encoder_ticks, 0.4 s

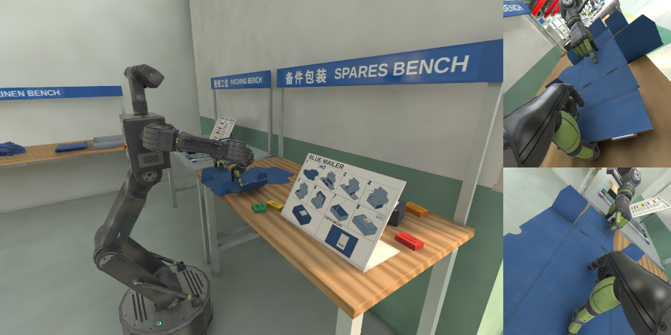R joints 77 33 -101 86 113 -40 -53, 474 -43 13, 2 6 -100, 2 100 6, 74, tips 15 -19 118, 16 96 126, 6 43 74, -10 40 66, -22 39 60. L joints 63 58 -87 81 139 -45 -86, 488 227 7, 8 -28 -96, -26 92 -29, 32, tips 15 -14 108, 16 -79 109, 6 -44 74, -10 -40 66, -22 -39 59. Torso joints 453. Base. Camera -119 -1263 543, 47 83 -31, 86 -50 -3
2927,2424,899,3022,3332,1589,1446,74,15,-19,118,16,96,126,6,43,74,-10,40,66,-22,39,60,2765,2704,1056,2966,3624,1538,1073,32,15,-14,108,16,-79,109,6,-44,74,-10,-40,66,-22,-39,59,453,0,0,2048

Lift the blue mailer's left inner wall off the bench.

2924,2412,880,3013,3315,1590,1461,59,17,-16,120,17,92,127,6,44,74,-10,40,66,-21,39,60,2798,2709,1041,2990,3593,1539,1125,31,15,-16,109,15,-79,109,6,-44,75,-10,-40,65,-21,-39,59,453,0,0,2048
